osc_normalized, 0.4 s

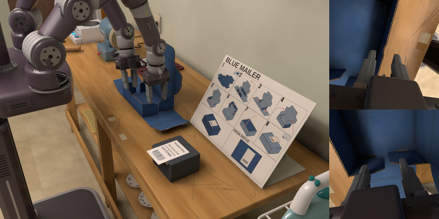R 463 -135 78, 1 -1 -100, 100 2 1, 54. L 396 -22 102, -4 -26 -97, -99 -10 7, 30. Base. Camera -54 -1175 724, 40 76 -52, 88 -47 0

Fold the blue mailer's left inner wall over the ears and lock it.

[-0.001, 0.002, 0.001, 0.000, 0.000, 0.000, -0.15, 0.076, 0.354, 0.066, -0.029, 0.118, 0.429, 0.36, 0.000, 0.000, 0.000]
